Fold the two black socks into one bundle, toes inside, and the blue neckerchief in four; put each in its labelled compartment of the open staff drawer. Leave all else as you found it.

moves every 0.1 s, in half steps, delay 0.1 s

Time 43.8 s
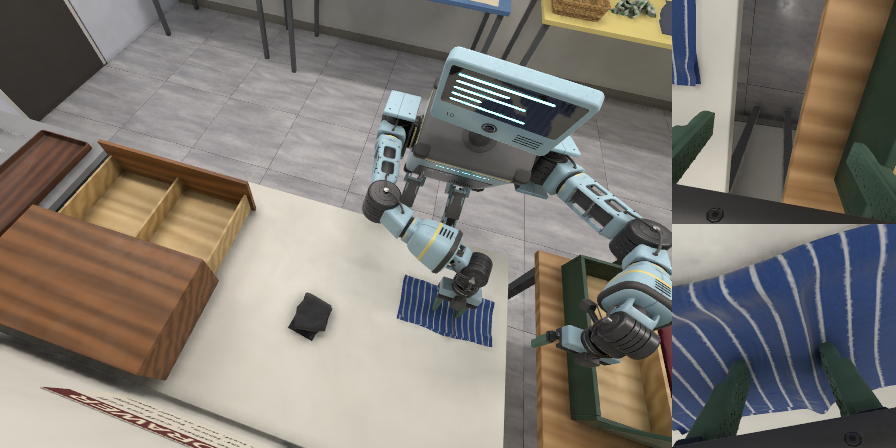C559 R595741315491597475595500468058e540685377 L653715281500600500593500464110e702671340

R502508501501500498495
hold
R500508500501500498490
R500508500500500500490
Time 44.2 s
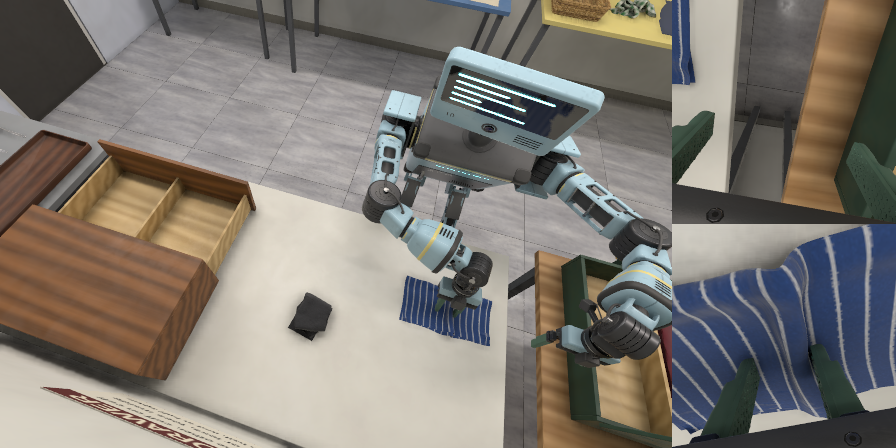C559 R595741315491596475595500467044e540685377 L653715281500600500593500464110e702671340

R501508498500498500495
hold
R501508498501500498490
R500508500501500498490
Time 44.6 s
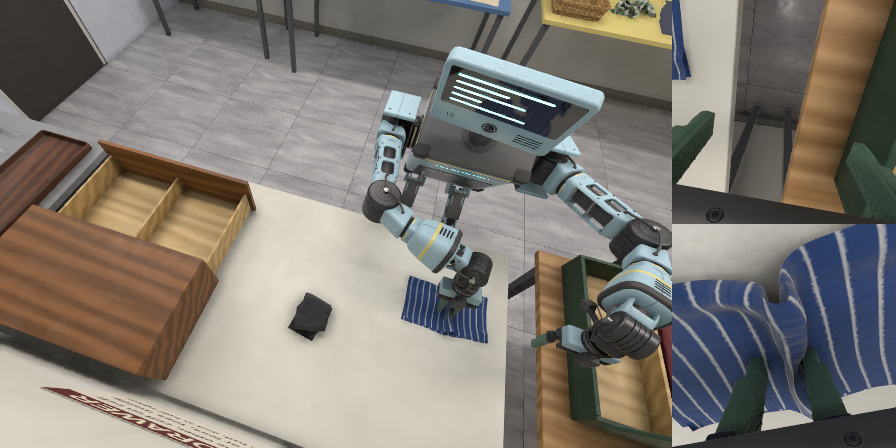C559 R595741315491596475595500468029e540685377 L653715281500600500593500464110e702671340

R500508500502500501494
hold
R503508499500500500493
R500508500501500498493
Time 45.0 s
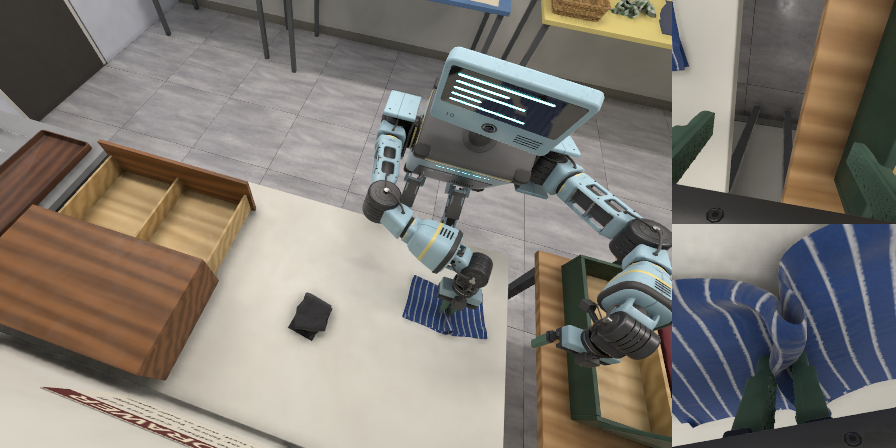C559 R595741315491597476595501468014e540685377 L653715281500600500593500464110e702671340

hold
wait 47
R500506500
R500500500
R500496500
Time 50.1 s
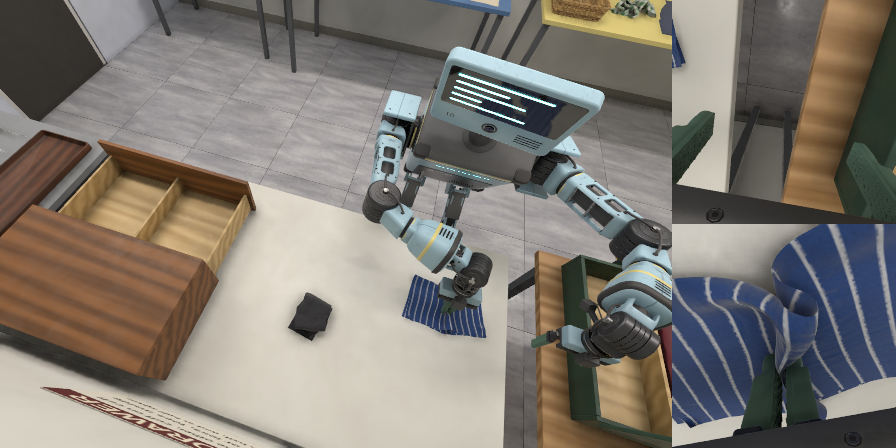C559 R595741315492597476595500468006e540685377 L653715281500600500593500464110e702671340

R500494500500500500495
hold
hold
hold
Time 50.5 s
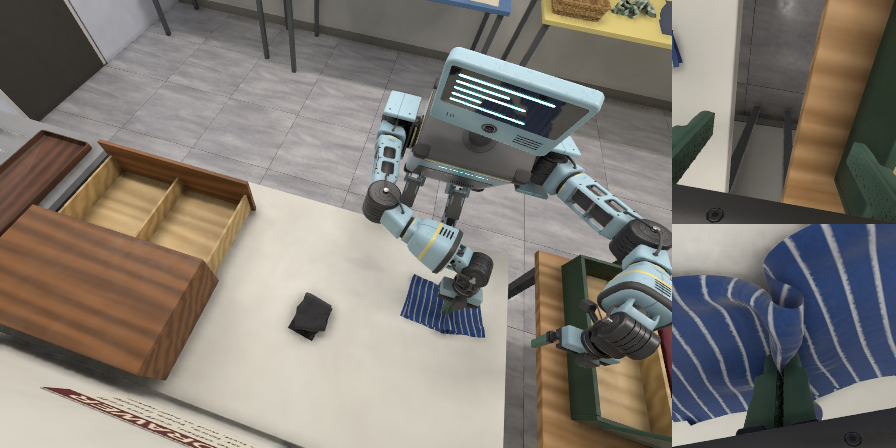C559 R595740315492597476595500468003e540684377 L653715281500600500593500464110e702671340

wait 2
R500478500
R500456500
R498442499
R498438499
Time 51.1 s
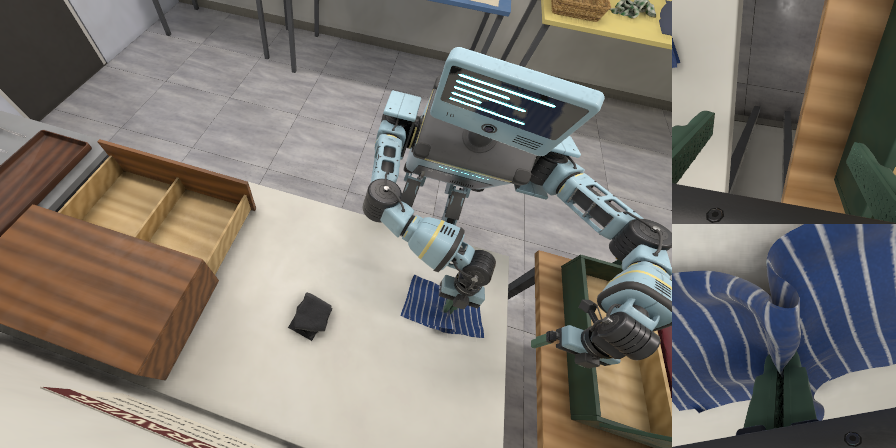C559 R595735315492597476595500468003e540682377 L653715280500600500593500464110e702671340

R500440500
R502448501e505466504
R500470500
hold
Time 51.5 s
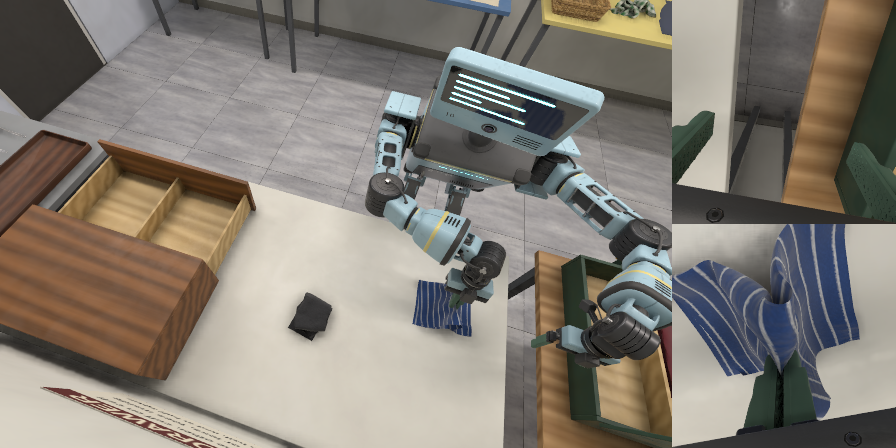C559 R595723315492597476595500468003e541676378 L653715280500600500593500464110e702671340

hold
hold
hold
R499474502500502504500
R496444503500502509500
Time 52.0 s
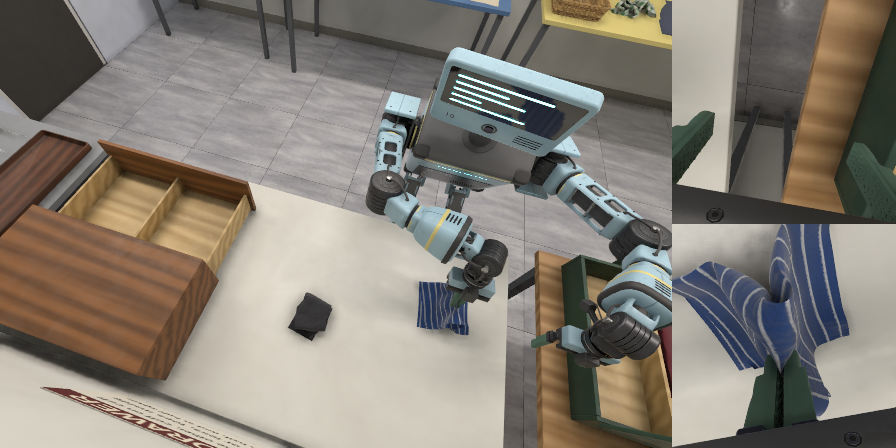C559 R595722315492597476595500468003e541675378 L653715281500600500593500464110e702671340

R496424503501502512500
R493418505503504512500
R486416511502504514500
R477416520503504512500e507448519
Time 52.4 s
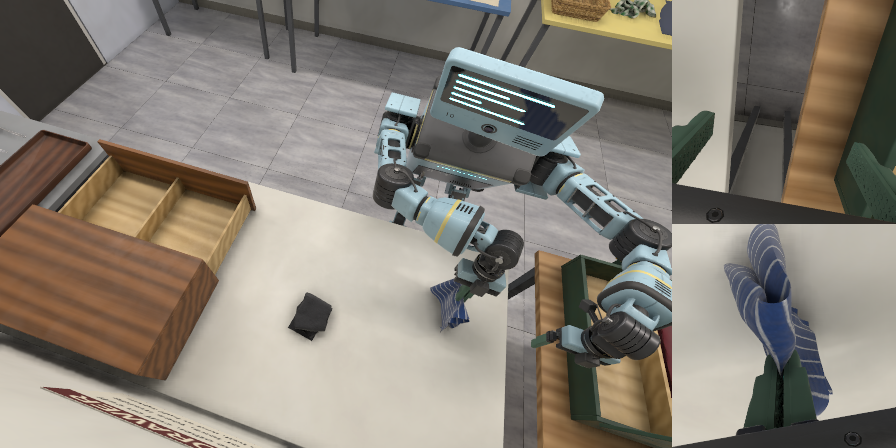C559 R594707315484596477594507466003e546667379 L653715281500600500593500464110e702671340

R459424534502502510500e478450523
R442434547501502507500e449456527
R429448559500502504500
R424460566501502503500
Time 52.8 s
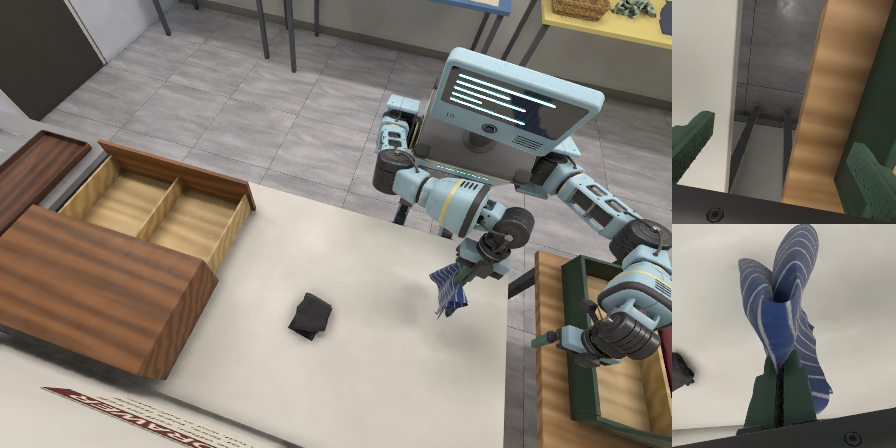C559 R586691322476595478592515464003e542657383 L653715280500600500593500464110e702671340

R419470567
R418476569502500501500
R418480569e414492554
R421486568
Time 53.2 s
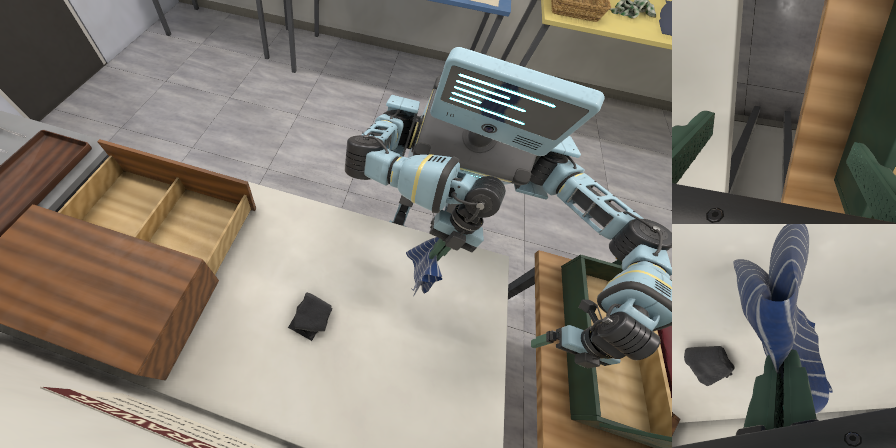C559 R569684337475594478592516464003e523654392 L653715280500600500593500464110e702671340

R431490560
R447494546
R470496526
R489500508
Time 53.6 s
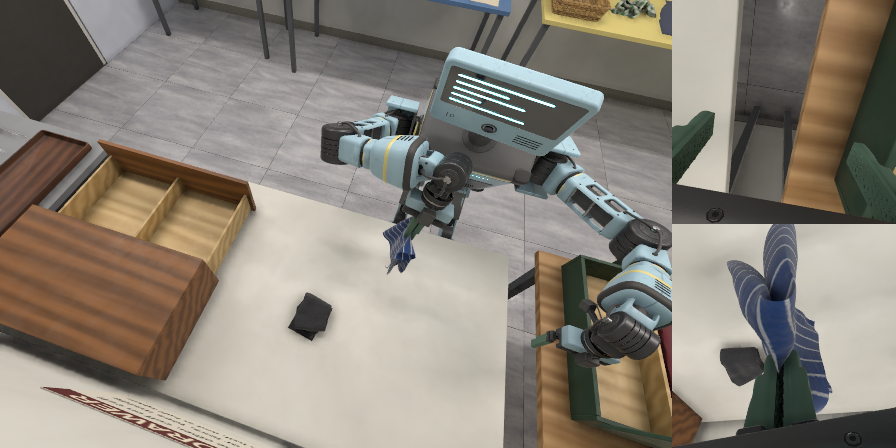C559 R554681349475594478592516464003e508654403 L652715281500600500593500464110e702671340

hold
hold
hold
hold
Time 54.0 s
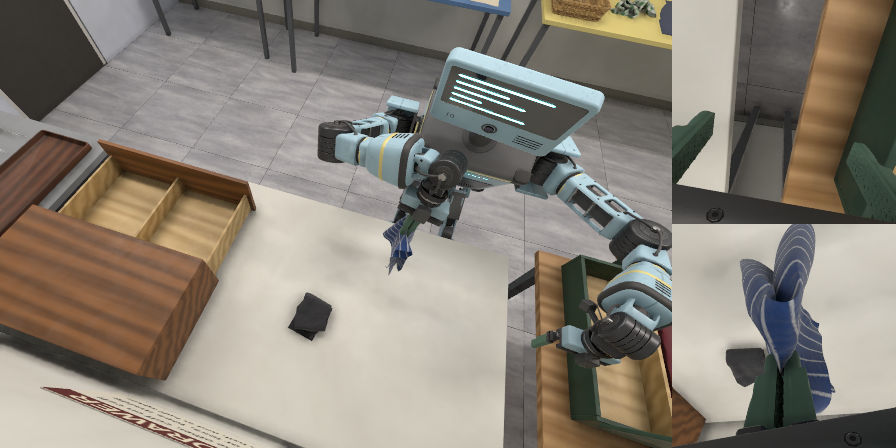C559 R553681351475594478592516464003e507654404 L653715280500600500593500464110e702671340

B500499500
B500498500
B501496500
B501493500
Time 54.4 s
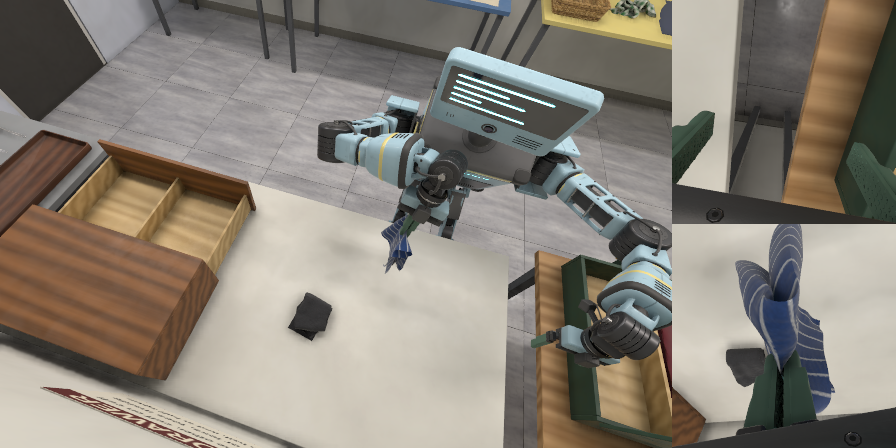C559 R553681351475594478592516464003e506654404 L652715281500600500593500464110e701671340

B501491500
B501489500
B501488501
B502486501
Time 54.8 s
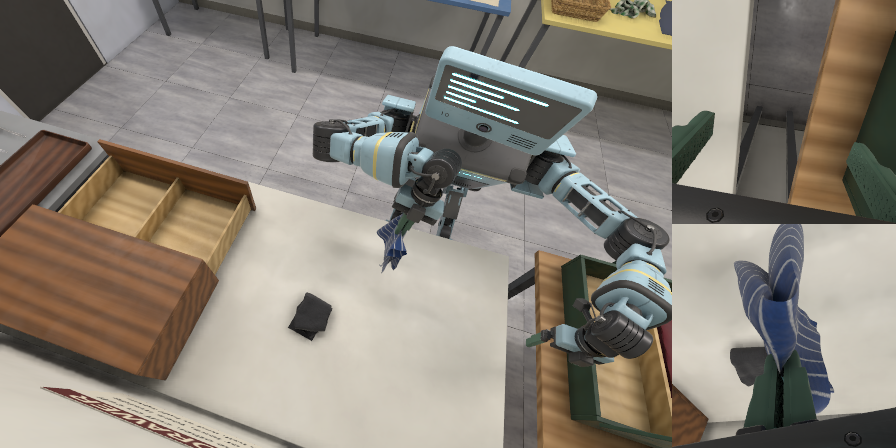C559 R549681351475594478592516464003e503654405 L649715281500600500593500464110e698671341

B502484500
B502482500
B502480500
B502478501
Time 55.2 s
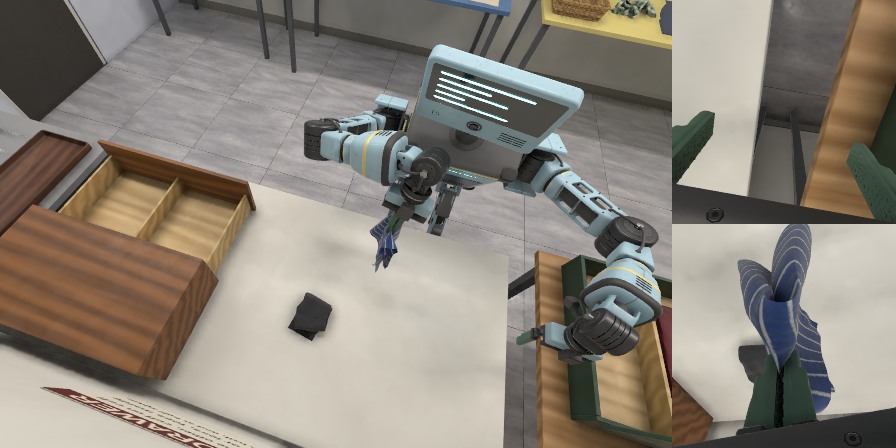C559 R543681353475594478592516464003e496654406 L642715283500600500593500464110e691671342

B503476501
B503474501
B503473500
B503472500
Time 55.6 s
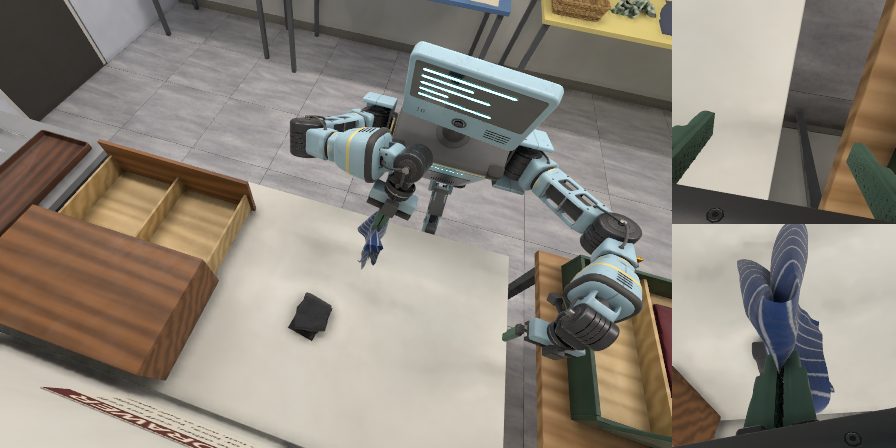C559 R533681355475594478592516464003e486654408 L633715285500600500593500464110e681671344

B503470501
B503469501
B504468501
B504467501
